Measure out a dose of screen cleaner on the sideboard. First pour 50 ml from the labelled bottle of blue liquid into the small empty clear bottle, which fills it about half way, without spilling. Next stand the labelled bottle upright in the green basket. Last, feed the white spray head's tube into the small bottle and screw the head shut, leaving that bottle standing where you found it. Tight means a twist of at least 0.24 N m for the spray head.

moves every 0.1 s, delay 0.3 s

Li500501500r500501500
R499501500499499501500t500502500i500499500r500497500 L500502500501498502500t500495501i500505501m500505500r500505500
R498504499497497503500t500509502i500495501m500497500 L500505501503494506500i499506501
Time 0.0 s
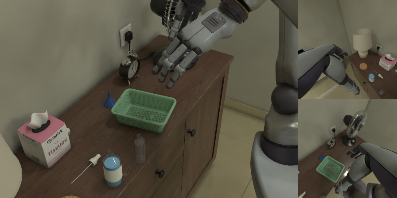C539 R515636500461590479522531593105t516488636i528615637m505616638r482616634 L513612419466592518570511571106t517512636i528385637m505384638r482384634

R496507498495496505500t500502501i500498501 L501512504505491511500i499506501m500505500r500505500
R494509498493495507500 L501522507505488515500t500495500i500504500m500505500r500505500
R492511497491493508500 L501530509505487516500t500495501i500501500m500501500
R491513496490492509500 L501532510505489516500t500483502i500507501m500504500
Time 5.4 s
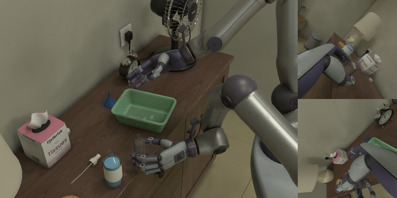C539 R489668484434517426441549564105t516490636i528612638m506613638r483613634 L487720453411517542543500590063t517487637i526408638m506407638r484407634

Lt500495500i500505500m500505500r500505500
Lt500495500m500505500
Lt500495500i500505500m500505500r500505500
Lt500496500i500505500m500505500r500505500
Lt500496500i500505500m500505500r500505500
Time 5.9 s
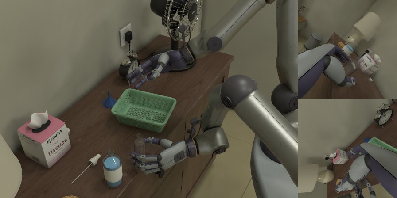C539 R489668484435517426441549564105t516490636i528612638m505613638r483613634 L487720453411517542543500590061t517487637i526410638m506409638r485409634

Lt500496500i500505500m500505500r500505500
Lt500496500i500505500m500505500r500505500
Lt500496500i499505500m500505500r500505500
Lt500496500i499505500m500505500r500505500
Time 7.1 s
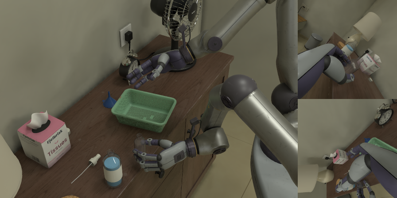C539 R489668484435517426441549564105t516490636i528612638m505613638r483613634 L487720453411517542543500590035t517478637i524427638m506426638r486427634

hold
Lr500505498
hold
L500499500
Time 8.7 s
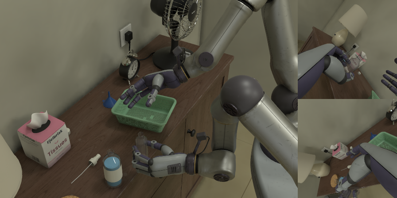C539 R484679466440530426434535567105t516490636i528612638m505613638r483613634 L489704439439517577579503562031t518474636i524427638m506426637r486428634

R490529470516500502500 L490494471499520502500
R490530472516500501500 L487495470499519502500
R491526480514501501500 L486496470499517501500
R494519489510502500500 L485497470499514501500t499472492
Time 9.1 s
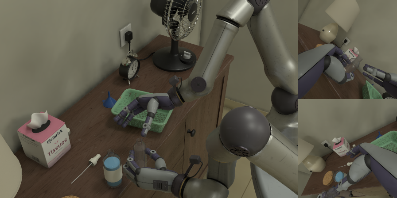C539 R480691450441545433432517571105t516490636i528612638m505613638r483613634 L488700428468516593595504531031t518474636i524427638m505426637r486428634

R497510495505501500500 L483498469499511501500
L481499468499509501500
L484500474500506501500
L487502482500502500500
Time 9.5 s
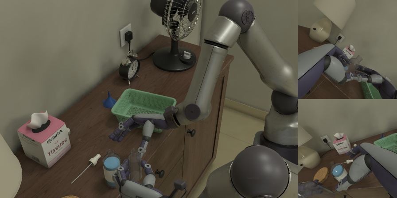C539 R476703442439557444433501574105t516490636i528612638m505613638r483613634 L483698415492517598600506507031t518474636i524427638m505426637r486428634

L493501491
hold
hold
hold
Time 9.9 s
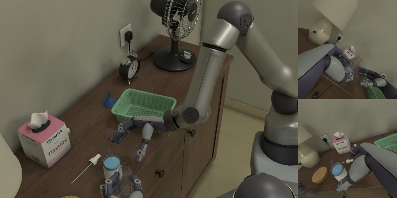C539 R476704442439557445433500574105t516490636i528612638m506613638r483613634 L477698404501517598600506498031t517474637i524427638m505426637r486428634

R495504496t500506500i500496500m500494500r500495500
R489508492i499490500m500489500r501489500
R485511489t500506500i499489500m500489500
R485512488t500505500i500497500m500495500r500496500
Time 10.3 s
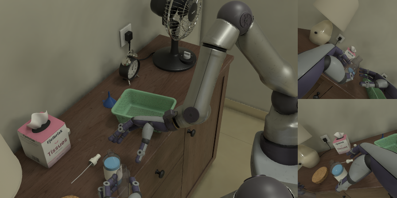C539 R476704441439557445433500574105t516491636i528612638m506613638r483613634 L476698403501517598600506498031t517474637i524427638m506426637r486428634

R485513488t500505500i500497500m500498500r500498500
R486511489t500509501i500497500m500498500
R489510490t500502500i500500499m500499500
R492508492t500505500i500499500m500498500r500499500
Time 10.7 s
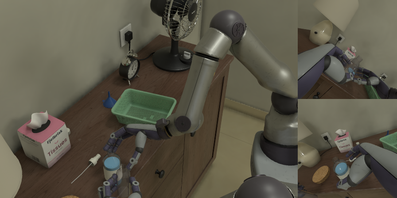C539 R470709436439558445433500574088t517498637i527603638m506602638r484603634 L476698403501517598600506498031t517474637i524427638m505426637r486428634

R496504496t500498500m500501500
R499501499i500499500m500501500
Rm500501500
hold
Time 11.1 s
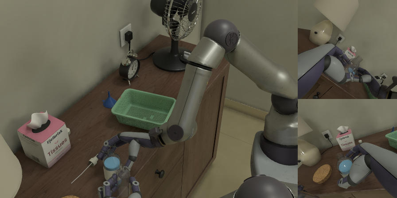C539 R465713433439558445433500574080t517504637i527602638m505601638r484602634 L476698403501517598600506498031t517474637i524427638m505426637r486428634

Rt500501500i500498500m500497500r500498500
Rt500503500i500495500m500495500r500495500
hold
Rt500503500i500495500m500495500r500495500
Rt500503500i500495500m500495500r500495500
Rt500503500i500495500m500495500r500495500
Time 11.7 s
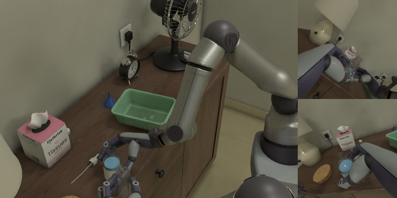C539 R465713432439557445433500574078t517503637i527598638m505598638r484599634 L476698403501517598600506498031t517474637i524427638m505426637r486428634

Rt500503500i500495500m500495500r500495500
Rt500503500i500495500m500495500r500495500
Rt500503500i500495500m500495500r500495500
Rt500504500i500495500m500495500r500495500
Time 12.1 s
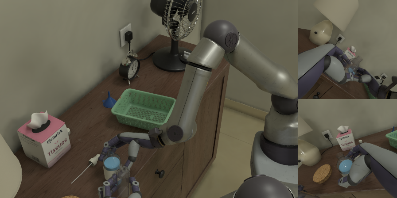C539 R465713433439557445433500574069t517506637i526592638m506593638r484593634 L476698403501517598600506498031t517474637i524427638m506426637r486428634

Ri500495500m500495500r500495500
Rt500504500i500495500m500495500r500495500 Lt501472491i499515496m500508498r500506498
Rt500504500i500495500m500495500r500495500
Rt500504500i500495500m500500499r500495500
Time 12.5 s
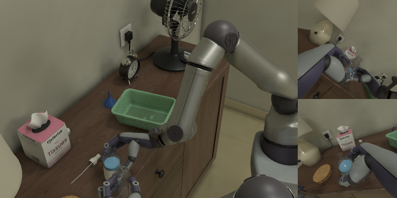C539 R465713433439557445433500574060t517510637i526586638m506587638r485587634 L476698403501517598600506498031t517474637i524427638m506426637r486428634

Rt500505500i500495500m500501500r500495500
Rt500501500i500495500r500495500
Rt500506499i500497499m500497499
Rt501517498i499491498m500493499r500497499
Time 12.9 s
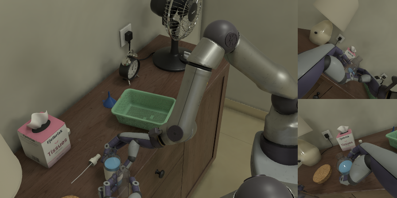C539 R465713433439557445433500574052t517514637i525580638m505584638r486581634 L476698403501517598600506498031t517474636i524427638m505426638r486428634

Rt502529494i499486496m500490497r500496499
Rt502530494i499485496m500492498r500495499
Rt502531493i499483496m500490498
Ri499482496
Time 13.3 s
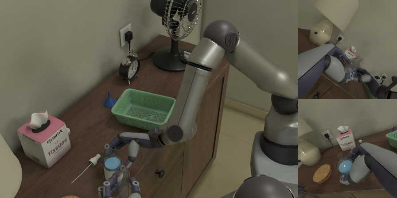C539 R465713432439557445433500574048t517516637i525579638m505582637r486578634 L476698403501517598600506498031t517474636i524427638m506426638r486428634

hold
Rt501530494
hold
R500499500
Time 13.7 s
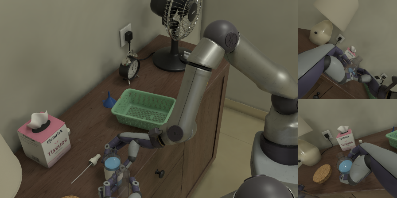C539 R465713432439557445433500574046t518517637i525578638m506581638r486577634 L476698403501517598600506498031t517474636i524427638m506426638r486428634

R499494501
R498487503
R497478508502498501500
R496472513504496501500
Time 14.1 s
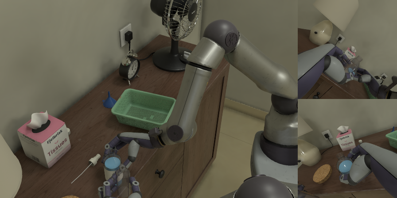C539 R465713433440558445433500574046t517517637i525578638m506580638r486577634 L476698403501517598600506498031t517474636i524427638m506426638r486428634

R495471517505494501500
R494473517506493501500 L499500501
R494476516511493502500 L498500503
R495477514515494504500 L497499506500501500500
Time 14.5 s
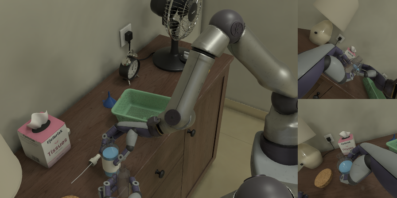C539 R464703437441559445430496571046t517517637i525578638m506581638r486577634 L476698403501517598600506498031t517474636i524427638m506426638r486428634

R495480513517494504500 L494499512
R495483512519494504500 L491499517500501500500
R496485510521495504500 L490499519500501500500
R498488506522496504500 L490498519500501500500
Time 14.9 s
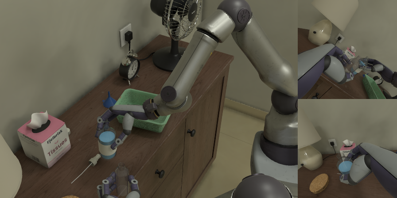C539 R461693444444566451424481562046t517517637i525578638m506581638r486577634 L475698405502517598600506497031t517474636i524427638m505426638r486428634

R498489504523497504500 L490498520500501500500
R498491502523498505500 L489498521
R499492500522498505500 L489499520500501500500
R499493499521499504500 L490499520
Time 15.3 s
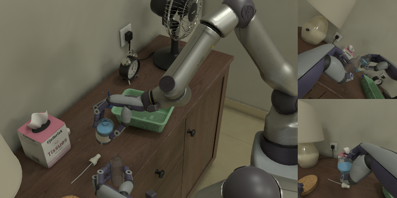C539 R460688448442576470422459547046t517517637i525578638m505581638r486577634 L471697413504517598600506495031t517474636i524427638m506426638r486428634

R500493498520499504500t500530493i499484496m500490497r500496499 L490498519500501500500
R500494496520499504500 L491498518
R501494494515500504500 L493498513
R502495493510500503500t502533492i498481495m500488497 L495499508500500500500
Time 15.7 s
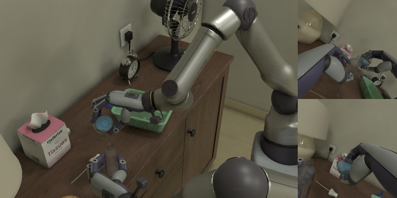C539 R459684450437578495424441529046t517517637i525578638m505581638r486577634 L466697422505517598600506494031t517474636i524427638m506426638r486428634

R501497496505500501500 L498500504
hold
hold
hold
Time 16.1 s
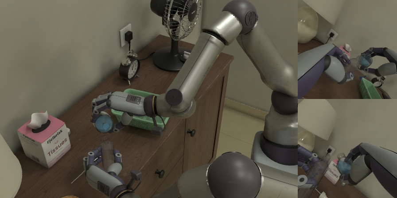C539 R459682448434574510427433516045t517517637i525577638m506580638r486577634 L463696427506517598600506493031t517474636i524427638m506426638r486428634

hold
hold
hold
hold
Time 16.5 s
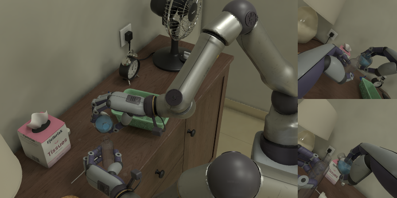C539 R459682448434574510427433516045t517517637i525577638m506580638r486576634 L464696428506517598600506493031t517474636i524427638m506426638r486428634

hold
hold
hold
hold
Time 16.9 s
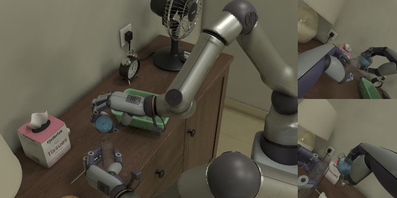C539 R459682448434574510427433516045t517517637i525577638m506580638r486576634 L464696427506517598600506493031t517474636i524427638m505426638r486428634

hold
R501498497504501501500
R501498494508502501500
R501498492509503501500
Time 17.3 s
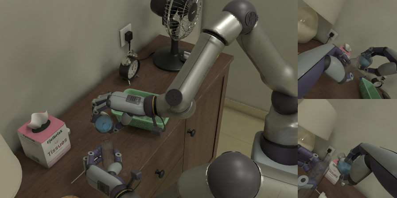C539 R459682448434574510427433516045t517517637i525577638m506580638r486576634 L464696427506517598600506493031t517474636i524427638m506426638r486428634

R501497492509503501500
R501497493509502500500
R501497495508502500500
R501498497506501501500
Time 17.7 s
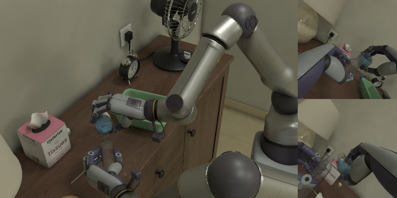C539 R460681446433572520429431511045t517517637i525577638m505580638r486576634 L464696427506517598600506493031t517474636i524427638m506426638r486428634

R500498498504500501500
R500499500503500501500
R500499499503500501500
R500499499503500501500
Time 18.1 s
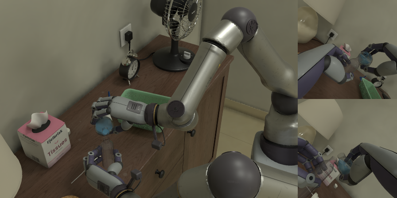C539 R460680444433569529429429506045t517517637i525577638m506580638r486576634 L464696427506517598600506493031t517474636i524427638m505426638r486428634

R500499499503500501500
R500499500504500501500
R500498500504500501500
R500498499503500501500
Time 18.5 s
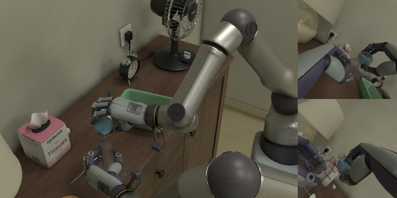C539 R460680444432567532430428503045t517517637i525577638m505580638r486576634 L464696427506517598600506493031t517474636i524427638m506426638r486428634

R500499499503500500500
hold
R501499500502500501500
hold
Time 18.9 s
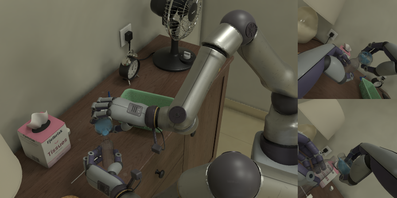C539 R460679444432564535431427499045t517517637i525577638m505580638r486576634 L464696427506517598600506493031t517474636i524427638m505426638r486428634

R500499500
R500499500501500500500
hold
R500499499501500500500
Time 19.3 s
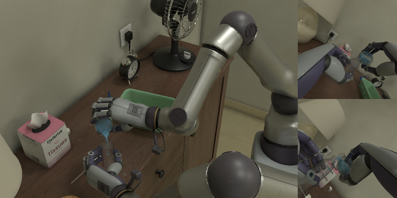C539 R460679444431563536432427498045t517517637i525577638m506580638r486576634 L464696427506517598600506493031t517474636i524427638m506426638r486428634

R500499500501500500500
hold
R500499500501500500500 Lt502473492m500509496
hold
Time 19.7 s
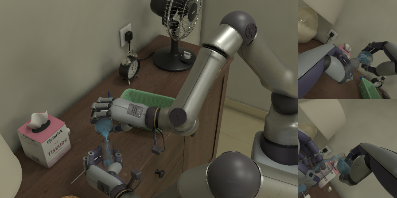C539 R460679444431562537432427497045t517517637i525577638m506580638r486576634 L464696427506517598600506493031t517474636i524427638m506426638r486428634

hold
hold
hold
R501499500501500501500
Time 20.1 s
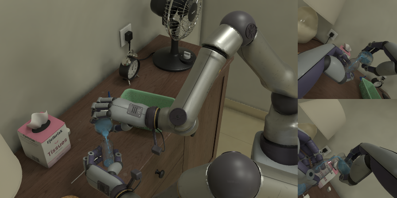C539 R460678444431562538432427496045t517517637i525577638m505580638r486576634 L464696427506517598600506493031t518474637i524427638m506426637r486428633

hold
hold
hold
hold
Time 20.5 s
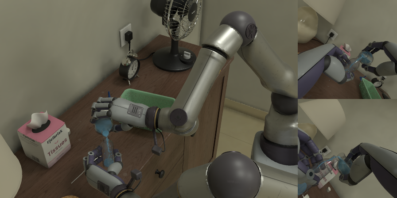C539 R460678444431561538432426496045t517517637i525577638m506580638r486576634 L464696427506517598600506493031t518474637i524427638m506426637r486428633

Lt500472491m500508497r500504499
R500500500501500500500
hold
R500499499
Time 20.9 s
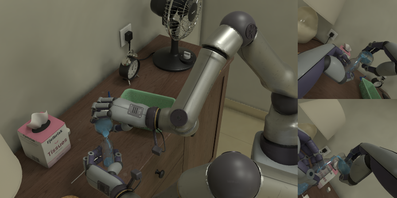C539 R460678444431561538433426496045t517517637i525577638m505580638r486576634 L464696427506517598600506493031t518474637i524427638m505426637r486428633

hold
hold
Lt499473492i499516495
R500499500501500500500
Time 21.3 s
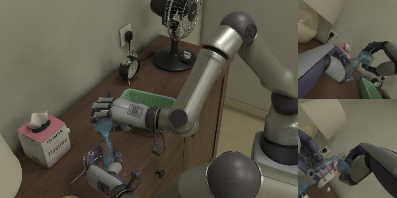C539 R460678444431561539433426495045t517517637i525577638m505580638r486576634 L464696427506517598600506493031t518474636i524427638m506426637r486428634

hold
hold
hold
hold
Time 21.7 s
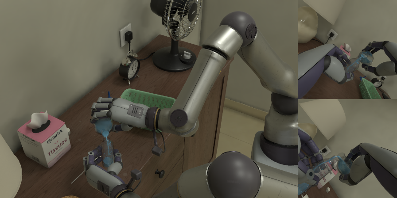C539 R460678444431561539432426494045t517517637i525577638m505580638r486576634 L464696427506517598600506493031t517474637i524427638m505426637r486428634

hold
hold
hold
hold
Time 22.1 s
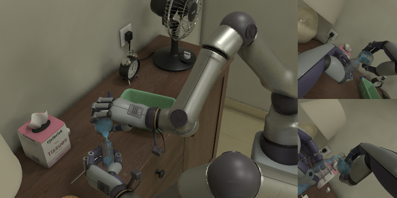C539 R460678444431561539432426494045t517517637i525577638m506580638r486576634 L464696427506517598600506493031t517474637i524427638m505426637r486428634

hold
hold
hold
hold
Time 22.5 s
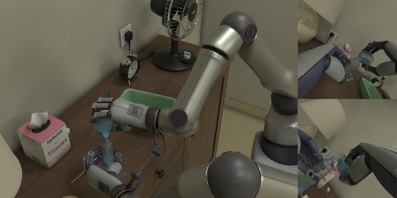C539 R460678444431561539432426494045t517517637i525577638m505580638r486576634 L464696427506517598600506493031t517474637i524427638m505426637r486428634

hold
R500500500501500500500
hold
R500499500501500500500
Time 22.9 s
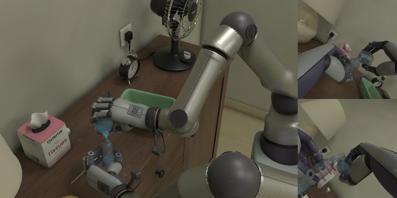C539 R460678444431561539432426494045t517517637i525577638m505580638r486576634 L464696427506517598600506493031t517474637i524427638m506426637r486428634

hold
hold
Lt502470491i499518495m500510497r500504499
hold
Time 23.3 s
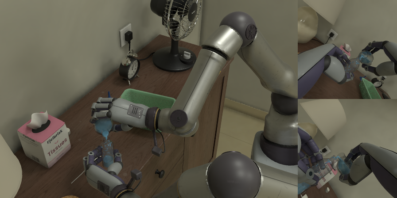C539 R460678444431560540432427494045t517517637i525577638m505580638r486576634 L464696427506517598600506493031t517474637i524427638m506426637r486428634

hold
hold
hold
hold
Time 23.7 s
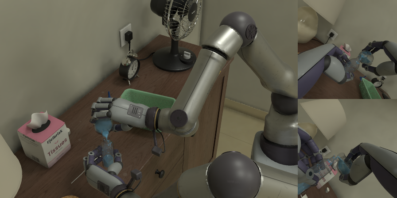C539 R460678444431560540432427494045t517517637i525577638m505580638r486576634 L464696427506517598600506493031t517474637i524427638m505426638r486428634

hold
hold
hold
hold
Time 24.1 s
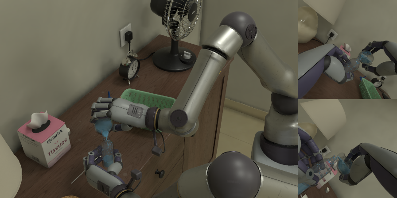C539 R460678444431560540432427494045t517517637i525577638m505580638r486576634 L464696427506517598600506493031t517474637i524427638m506426638r486428634

hold
R500499500501500500500
hold
R500499499501500501500
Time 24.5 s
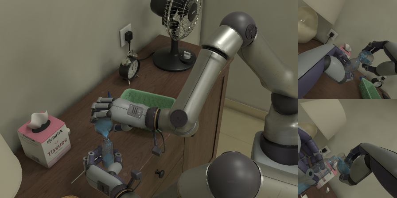C539 R460678444431560540432427494045t517517637i525577638m505580638r486576634 L464696427506517598600506493031t517474637i524427638m506426638r486428634

R500499499501500501500
R501500500501500500500
hold
hold
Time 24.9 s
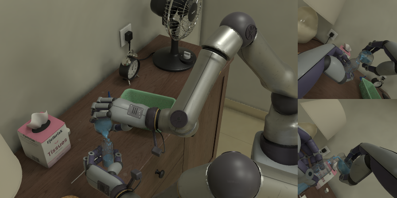C539 R460678444430559540433426493045t517517637i525577638m506580638r486576634 L464696427506517598600506493031t517474637i524427638m505426638r486428634

hold
hold
hold
hold
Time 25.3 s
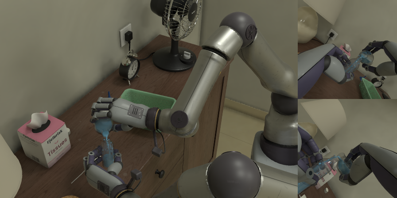C539 R460678444430559541433426492045t517517637i525577638m506580638r486576634 L464696427506517598600506493031t517474637i524427638m505426638r486428634

hold
hold
hold
hold
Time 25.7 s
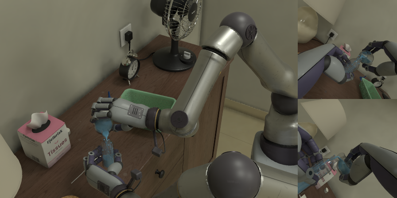C539 R460678444430559541433426492045t517517637i525577638m506580638r486576634 L464696427506517598600506493031t517474637i524427638m505426638r486428634

hold
R500499499501500500500
hold
R500499500501500500500
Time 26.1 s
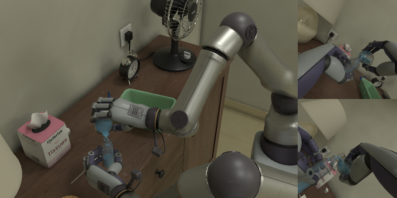C539 R460678444430559541433426492045t517517637i525577638m506580638r486576634 L464696427506517598600506493031t517474637i524427638m505426638r486428634

R500499500501500501500
hold
R500500500
hold
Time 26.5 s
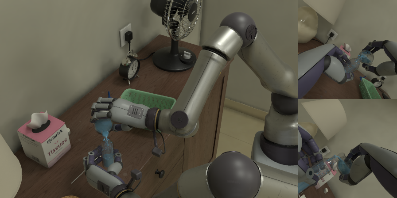C539 R460677444430558542433426491045t517517637i525577638m506580638r486576634 L464696427506517598600506493031t517474637i524427638m506426638r486428634

hold
hold
hold
hold
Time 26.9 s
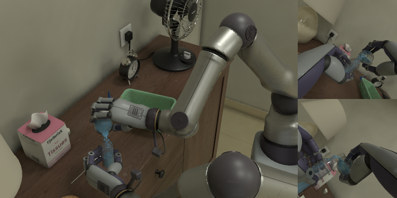C539 R460677444430558542434426491045t517517637i525577638m506580638r486576634 L464696427506517598600506493031t517474637i524427638m506426638r486428634

hold
hold
hold
hold
